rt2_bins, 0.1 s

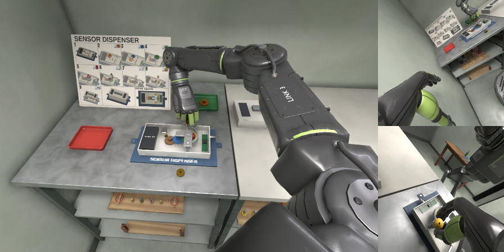R 478 -333 878, 2 0 -100, -96 29 -2, 23, tips 13 27 125, 24 65 126, 6 65 126, -10 43 56, -22 42 51. L 268 415 1075, 0 0 -100, -85 53 0, 96, tips 15 12 123, 21 -106 124, 4 -106 125, -13 -107 122, -28 -104 102. Base. Head -36 45. Camera 87 -46 1340, 57 -42 -71, -59 -81 0

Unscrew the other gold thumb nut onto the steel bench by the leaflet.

0 129 128 128 128 128 88 170 129 127 127 128 128 128 128 129 127 128 127 130 128 128 128 128 128 128 128 128 128 0 128 128 128 128 128 128 128 128 128 128 128 128 128 128 128 128 128 128 128 128
